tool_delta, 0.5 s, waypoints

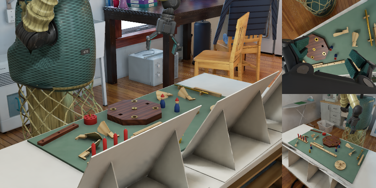R 84 452 1827, -21 97 -9, 97 21 7, 112. Base. Camera 702, -1 34 94, 100 2 0

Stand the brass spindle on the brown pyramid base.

R565615444473477438500 B500500500
